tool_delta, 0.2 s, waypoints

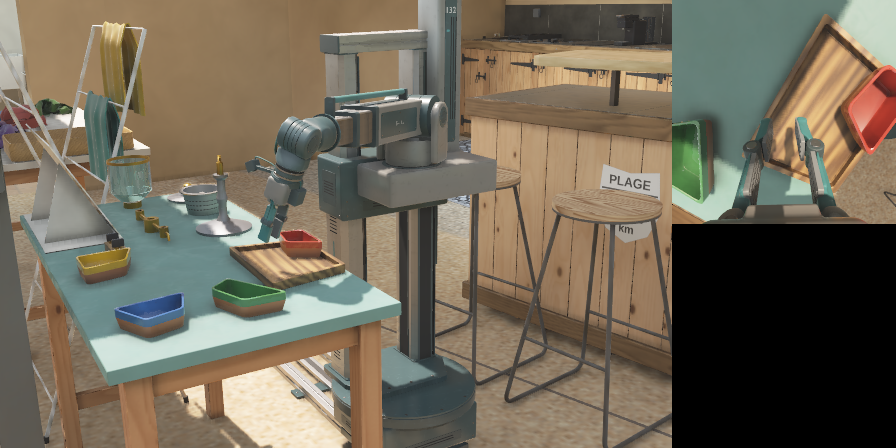R -158 490 1635, -33 93 16, 51 3 86, 27. Base. Camera 1368, -1 28 96, 100 3 0

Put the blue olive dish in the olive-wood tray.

R511436509512496474500 B500500500
